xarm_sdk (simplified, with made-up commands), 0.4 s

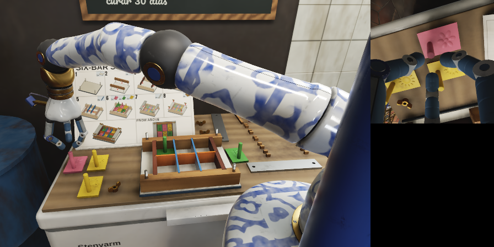R 451 559 963, 8 11 -99, 71 -70 -2, 23, tips 0 -19 147, 17 10 146, -17 9 146. Base. Camera -184 301 1336, 88 -11 -46, -12 -99 1
arm.set_servo_cartesian([450.6, 558.7, 962.9, -179.1, -7.6, 45.2])
arm.set_gripper_position(136)
arm.move_thumb(0.0, -19.5, 146.6)
arm.move_index(17.0, 9.8, 146.4)
arm.move_middle(-16.5, 9.4, 146.2)
base.move(0.0, 0.0, 0.0)

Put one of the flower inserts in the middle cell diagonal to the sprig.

arm.set_servo_cartesian([450.3, 559.8, 943.2, -179.0, -7.7, 45.2])
arm.set_gripper_position(138)
arm.move_thumb(0.0, -19.2, 146.6)
arm.move_index(17.0, 9.9, 146.4)
arm.move_middle(-16.2, 9.1, 146.1)
base.move(-0.1, 0.1, 0.0)
